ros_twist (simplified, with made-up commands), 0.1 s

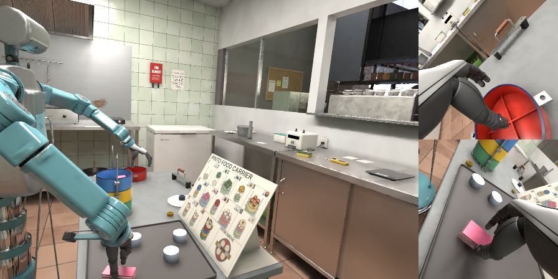R 349 -479 823, 0 0 -100, 46 89 0, 25, tips 15 19 124, 15 74 125, 6 44 74. L 567 344 863, 5 0 -100, -100 1 -5, 82, tips 15 2 124, 22 -95 125, 4 -95 125. Base. Camera 273 -1104 1279, 45 88 -16, 89 -45 6

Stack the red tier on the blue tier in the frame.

right_twist: {linear: {x: 0.004, y: -0.002, z: -0.013}, angular: {x: 0.00, y: 0.00, z: 0.00}}
right_gripper: {position: 0.019}
right_thumb: {thumb_x: 0.000, thumb_y: 0.022, thumb_z: 0.000}
right_index: {index_x: 0.000, index_y: -0.028, index_z: 0.000}
right_middle: {middle_x: 0.000, middle_y: 0.000, middle_z: 0.000}
left_twist: {linear: {x: 0.000, y: 0.000, z: 0.000}, angular: {x: 0.00, y: 0.00, z: 0.00}}
left_gripper: {position: 0.082}
left_thumb: {thumb_x: 0.000, thumb_y: 0.000, thumb_z: 0.000}
left_index: {index_x: 0.000, index_y: 0.000, index_z: 0.000}
left_middle: {middle_x: 0.000, middle_y: 0.000, middle_z: 0.000}
cmd_vel: {linear: {x: 0.000, y: 0.000}, angular: {z: 0.00}}
